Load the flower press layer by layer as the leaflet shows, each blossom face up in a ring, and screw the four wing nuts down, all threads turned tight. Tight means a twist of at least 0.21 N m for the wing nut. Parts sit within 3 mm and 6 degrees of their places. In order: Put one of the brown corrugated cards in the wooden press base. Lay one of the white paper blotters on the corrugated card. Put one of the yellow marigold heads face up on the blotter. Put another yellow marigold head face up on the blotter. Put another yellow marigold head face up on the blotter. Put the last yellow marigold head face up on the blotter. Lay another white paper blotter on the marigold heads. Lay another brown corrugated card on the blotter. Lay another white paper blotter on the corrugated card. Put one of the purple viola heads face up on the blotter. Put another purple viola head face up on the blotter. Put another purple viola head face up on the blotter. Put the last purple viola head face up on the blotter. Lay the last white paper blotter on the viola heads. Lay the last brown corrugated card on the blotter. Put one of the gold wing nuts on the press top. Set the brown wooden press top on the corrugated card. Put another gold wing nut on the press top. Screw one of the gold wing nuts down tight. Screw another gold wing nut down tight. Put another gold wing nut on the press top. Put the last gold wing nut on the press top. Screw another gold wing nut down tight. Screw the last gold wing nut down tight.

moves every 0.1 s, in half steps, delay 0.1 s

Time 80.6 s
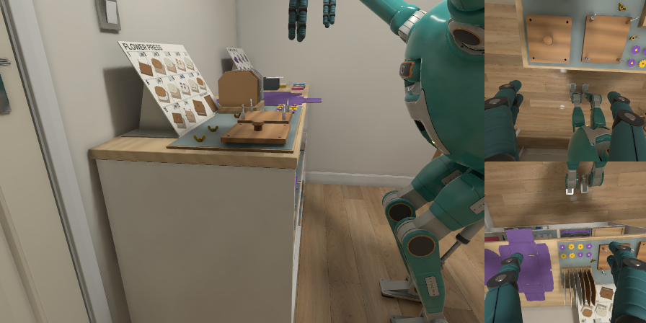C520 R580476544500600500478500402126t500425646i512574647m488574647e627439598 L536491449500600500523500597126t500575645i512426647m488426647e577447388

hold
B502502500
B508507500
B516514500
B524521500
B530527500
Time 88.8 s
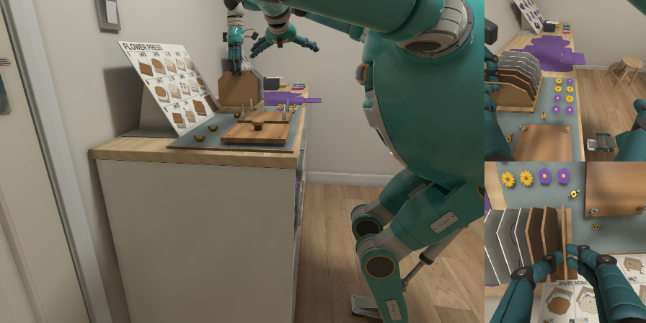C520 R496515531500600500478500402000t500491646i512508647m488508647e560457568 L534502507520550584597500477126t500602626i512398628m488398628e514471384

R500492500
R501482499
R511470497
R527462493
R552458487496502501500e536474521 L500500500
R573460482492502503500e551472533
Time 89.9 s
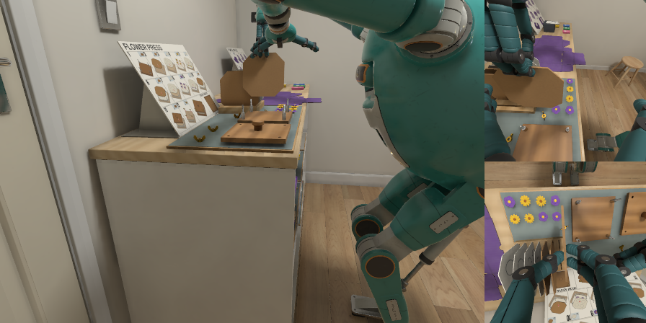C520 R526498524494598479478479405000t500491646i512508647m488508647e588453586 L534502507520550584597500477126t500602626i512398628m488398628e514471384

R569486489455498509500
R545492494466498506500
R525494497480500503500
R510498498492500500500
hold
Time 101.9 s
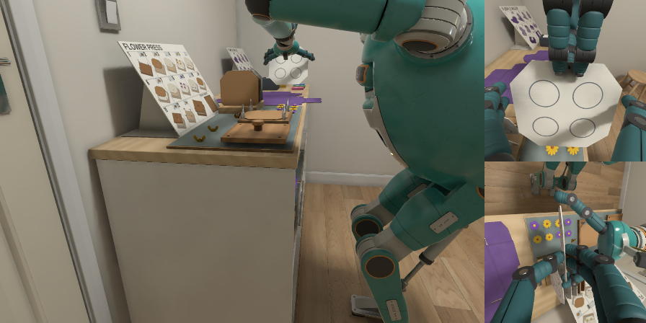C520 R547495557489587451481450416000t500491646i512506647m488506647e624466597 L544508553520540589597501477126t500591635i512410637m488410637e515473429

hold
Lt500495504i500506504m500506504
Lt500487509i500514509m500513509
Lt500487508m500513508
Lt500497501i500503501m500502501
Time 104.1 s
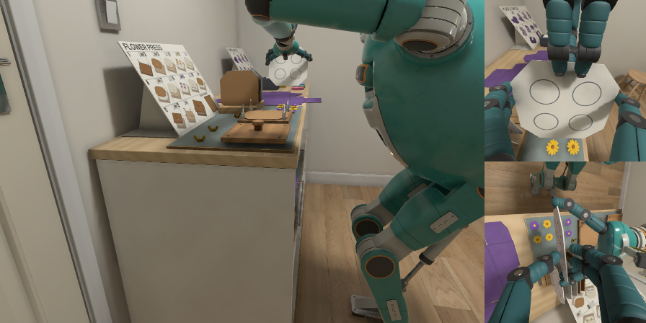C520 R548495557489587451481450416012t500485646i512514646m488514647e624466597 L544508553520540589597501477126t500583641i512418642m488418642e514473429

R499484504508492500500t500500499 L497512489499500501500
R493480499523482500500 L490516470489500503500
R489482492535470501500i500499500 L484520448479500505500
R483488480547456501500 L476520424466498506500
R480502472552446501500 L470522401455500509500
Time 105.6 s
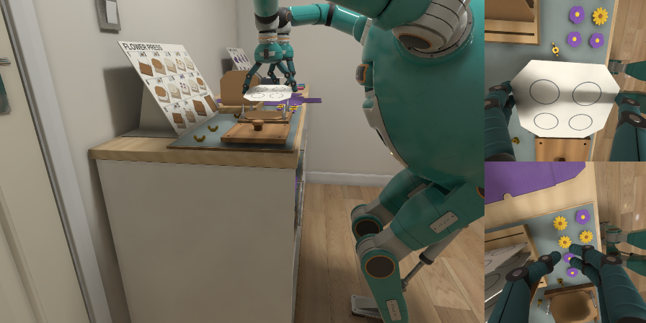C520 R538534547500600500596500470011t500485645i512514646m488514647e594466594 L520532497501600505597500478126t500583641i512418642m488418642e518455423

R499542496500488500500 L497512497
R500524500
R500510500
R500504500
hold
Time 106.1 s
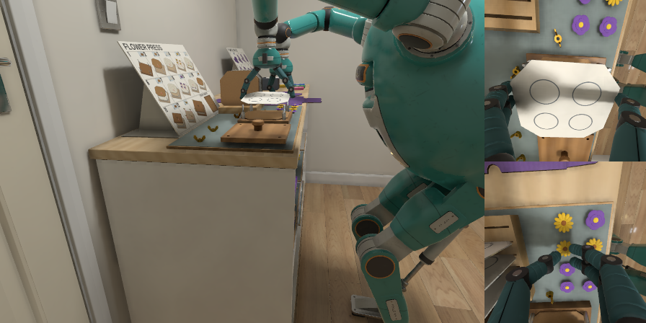C520 R538542546500600500598500478011t500485645i512514646m488514647e593469594 L519534497500600500598500478126t500583641i512418642m488418642e519456425

hold
hold
R499508501499500499500t500491500i500509500m500509500 L500506500492500500500
R497518503t500488500i500512500m500512500e493498496 L500512500484498499500
R497526503500500497500 L500524500484498499500
R497526500500500497500i500506500 L499534499487498502500e506510531
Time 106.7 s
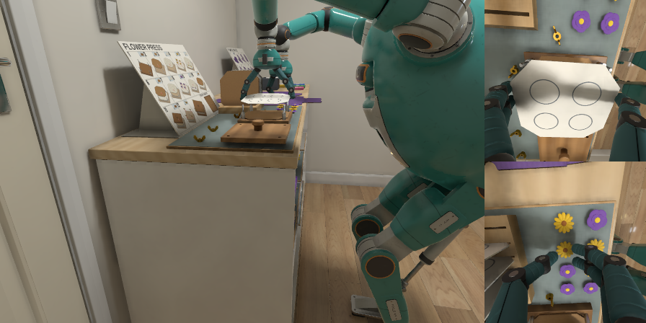C520 R537545546501600500598499478029t500476645i512522646m488522647e591469593 L519535497501600493598498479126t500583641i512418642m488418642e519457430

R497522500 L499542499493498502500
R499516501 L499544501
L500538500
L500526500
R501502499 L500512500
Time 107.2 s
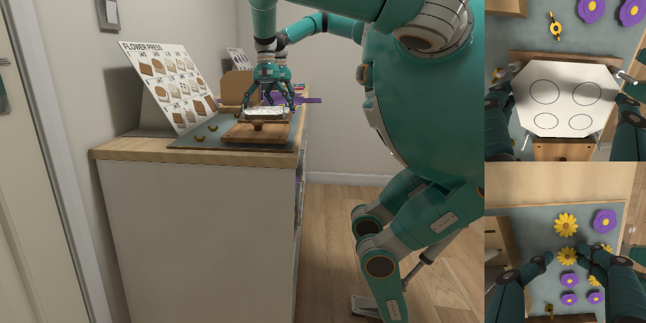C520 R537549546502600500598498478035t500473645i512526646m488526647e590470593 L519546496500599489598498480126t500583641i512418642m488418642e519462433

Rt500499501
Lt500498502m500503502
hold
Rt500504500i500496500m500496500 Lt500498501i500503502
R500500500t500505500i500495500m500495500 Lt500499500i500501501m500501500
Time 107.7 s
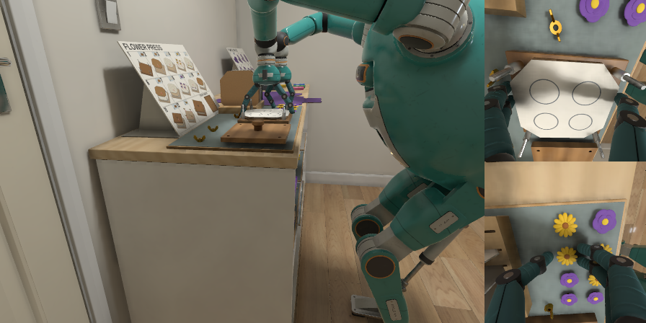C520 R537549546502600500598498478035t500473645i512526646m488526647e590470593 L519547496499599489598498480126t500583641i512417641m488418642e519462433

Rt500505500m500495500 Lt500501499i500499499m500499499
Rt500505500i500495500m500495500 Lt500502498i500498498m500498498
Rt500503499i500498499m500498499 L500502500t500503497i500497497m500496497
Lt500505497i500496497m500495497
R500500500t500503499i500499500m500498500 L500498500t500506496i500496497m500495497
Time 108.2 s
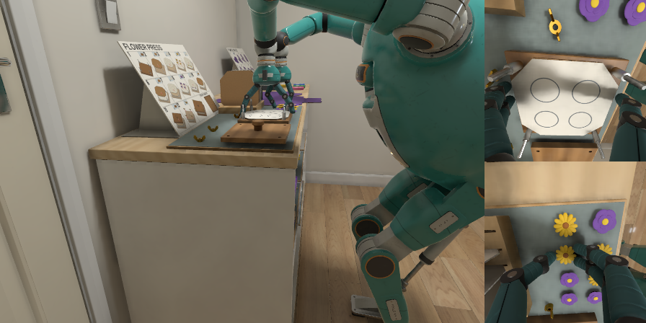C520 R537549546502600500598498478025t500478646i512520646m488520646e590470593 L519547496500599489598498480126t500586639i512414639m488415639e519462433

Ri500498500m500498500 L500486500i500497498
R499498499 L500470500i500498499m500498498
R499490496 L500450492
R498482490 L498438479501502499500
R494472469 L495440456504502499500e501458442
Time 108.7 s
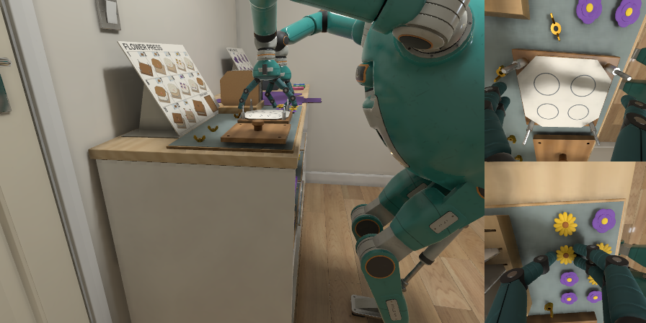C520 R537547546502600500598498478025t500478645i512520646m488520647e590469593 L519539495500599489598498479126t500591635i512410636m488411637e519457429

R489466445 L492452434506500500500
R485462418 L490466410508500500500
R480462403 L489478397510500498500
R477464397e421478446 L489482394510500498500e507488375
R472466400e424476437 L490484393508500497500e517492377
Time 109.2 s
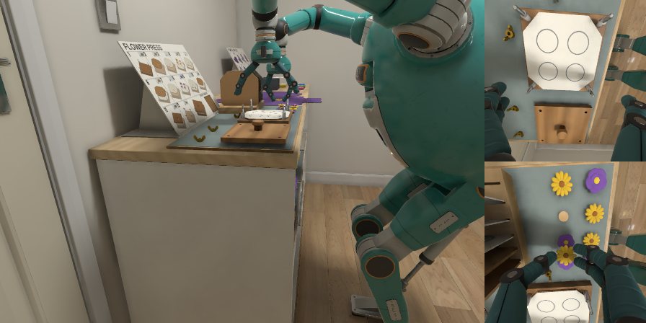C520 R533538526502600500598498478025t500478645i512520646m488520647e573465583 L517529473501600497598499479126t500591635i512410636m488410636e519450400

R458472409e425484433 L490482393508500500500e525500374
R444484417e428494430 L489484394508500500500e534508376
R434500430 L490484401507502498500e539512388
R434518447 L493486412507502498500e542516402
R451530467 L495488436504500499500e534514430
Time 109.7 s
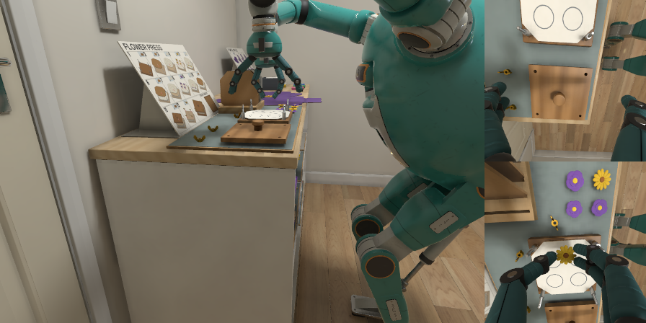C520 R519534504503600500598497478025t500478645i512520646m488520647e555464565 L514524445501600506597500478126t500591635i512410636m488410636e529452367

R473536482 L497494460501500499500e523508459
R487528493 L497496483501500499500
R496516499 L499498496
R500508500
hold
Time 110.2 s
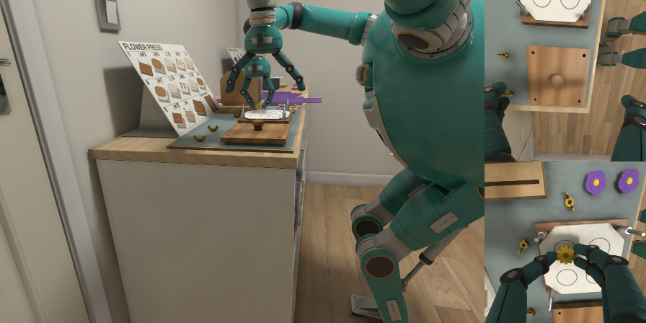C520 R513541500503600500598497478025t500478645i512520646m488520647e551468562 L514523438502600509598500478126t500591635i512410636m488410636e532454362

hold
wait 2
R500504500
R499508499
R499510499
R499508499
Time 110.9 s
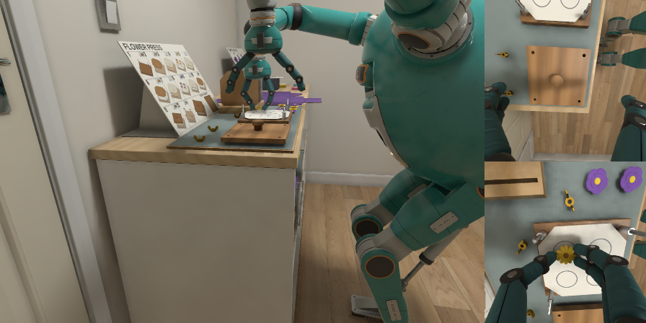C520 R513542500503600499598497478025t500478645i512520646m488520647e551469562 L514523438502600508598500478126t500591635i512410636m488410636e532454362

hold
R499502499
hold
hold
Rt500501500
Ri500499500m500499500
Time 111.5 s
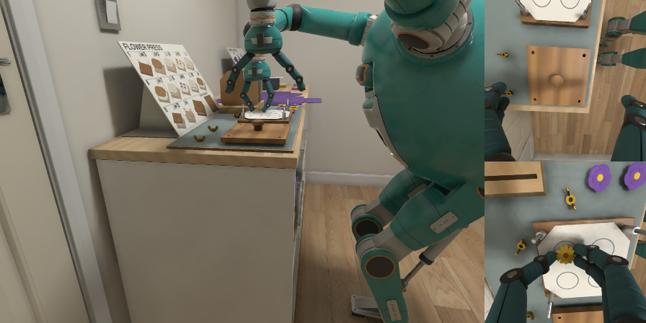C520 R513543499503600499598497478025t500478645i512520646m488520647e551469561 L514523438502600508598500478126t500591635i512410636m488410636e532454362

Rt500499500i500501500m500501500
Rt500498500i500503500m500503500
Rt500497500i500504500m500504500
Rt500496500i500504500m500505500
Ri500503500
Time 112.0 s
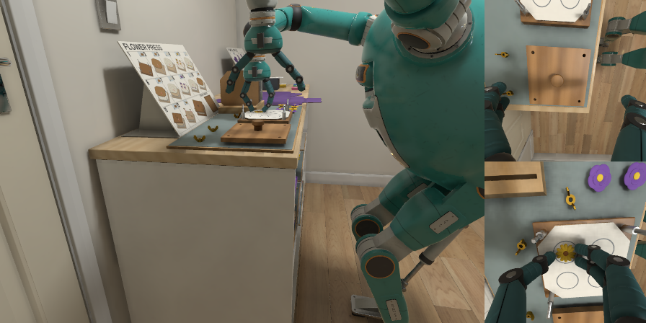C520 R513543499503600499598497478031t500475646i512523647m488523647e551469561 L514523438502600508598500478126t500591635i512410636m488410636e532454362

hold
R501498501
R503486503
R506472506
R520460514
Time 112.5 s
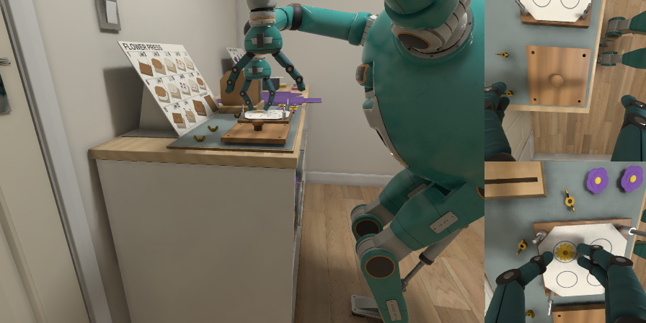C520 R514540500503600499598497478036t500473646i512525647m488526647e552468562 L514523438502600508598500478126t500591635i512410636m488410636e532454362

R536456526
R554466539500500503500e546474547
R569480550e559476557
R573496563501500501500
R570510571
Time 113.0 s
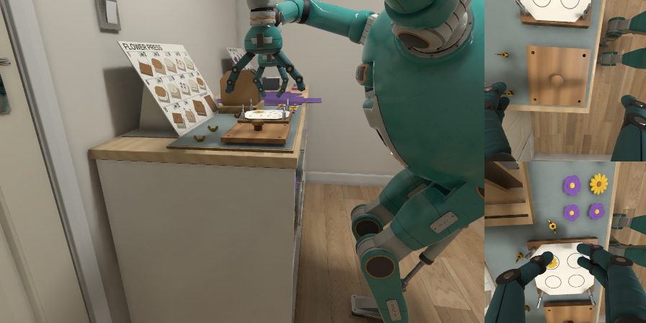C520 R529533512500600500598500478036t500473646i512525647m488526647e565463576 L514523438502600509598500478126t500591635i512410636m488410636e532454362

R562516580500500500500
R556522585
R555524587e594508555
R552524584
R543522570
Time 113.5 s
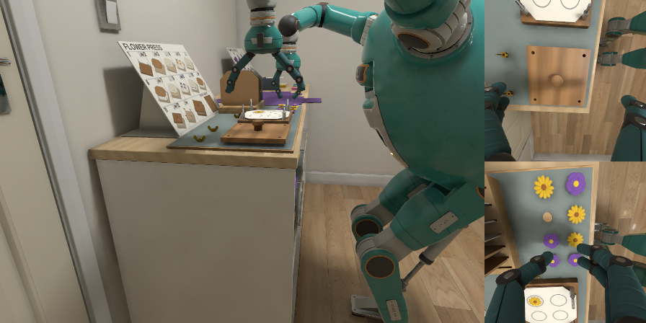C520 R545538535500600500598500478036t500473646i512526647m488526647e590466592 L514523438502600509598500478126t500591635i512410636m488410636e532454362

R536522555
R525516535
R514512520
R506506508
hold
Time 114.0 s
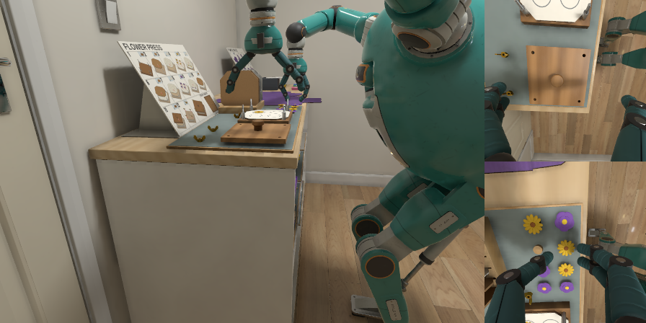C520 R551542544500600500598500478036t500473646i512526647m488526647e601468596 L514523438502600509598500478126t500591635i512410636m488410636e532454362

hold
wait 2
R499508501499500499500
R499518501499502496500
R499524501
R497524500500500497500
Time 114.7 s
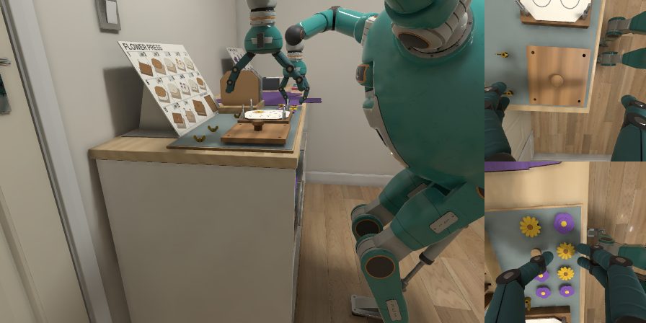C520 R551546544502600500597498477036t500473646i512526647m488526647e600469596 L514523438502600508598500478126t500591635i512410636m488410636e532454362

R500522500
R500516500
R500508500
hold
hold
R500500500t500505500i500495500m500494500
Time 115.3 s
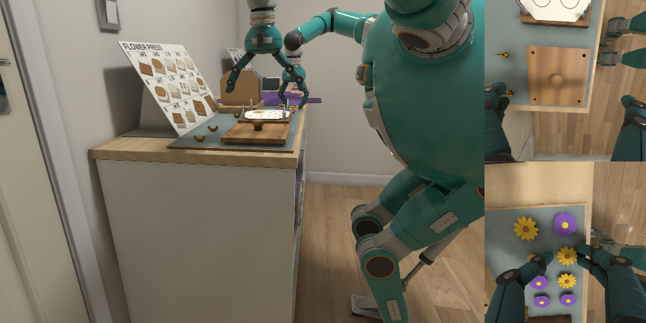C520 R550549544503600500597497478035t500473645i512526647m488526647e598470596 L514523438502600509598500478126t500591635i512410636m488410636e532454362

hold
Rt500505500i500495500
Rt500501500i500499500m500499500
Rt500502499i500498499m500498499
hold
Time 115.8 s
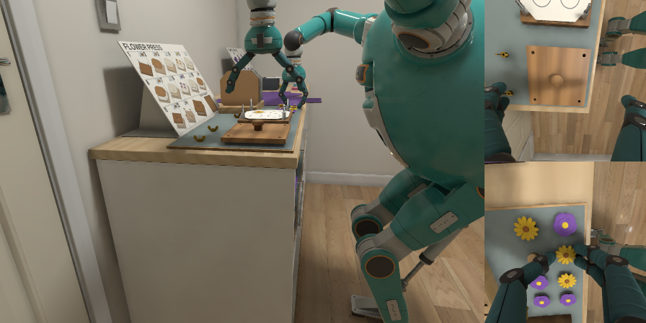C520 R550549544503600500597497478026t500478645i512521646m488521647e598470596 L514523438502600508598500478126t500591635i512410636m488410636e532454362

hold
R500498500t500502500i500499500
R499490496
R493482490
R480472469
R465462447e440480475
